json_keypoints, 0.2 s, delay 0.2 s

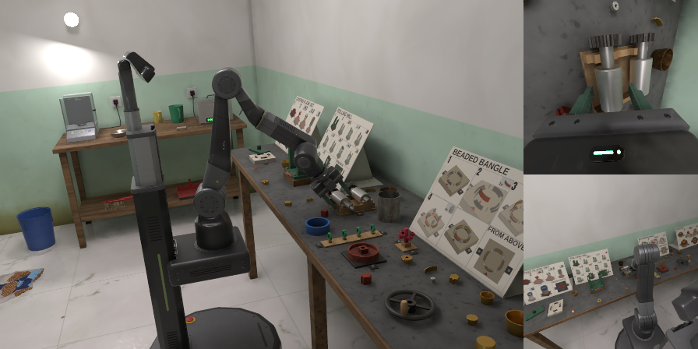R 526 -130 42, 58 2 -81, 81 3 58, 64. Base. Camera -61 -1618 688, 19 93 -32, 97 -22 -8
{"arm": {"points": [455.8, -132.2, 140.1, 491.3, -130.9, 18.0, 559.7, -128.2, 66.9]}, "base": [0.0, 0.0, 0.000]}

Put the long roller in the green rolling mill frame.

{"arm": {"points": [455.4, -132.1, 140.1, 516.0, -129.7, 35.9, 534.3, -129.0, 49.0]}, "base": [0.0, 0.1, 0.000]}
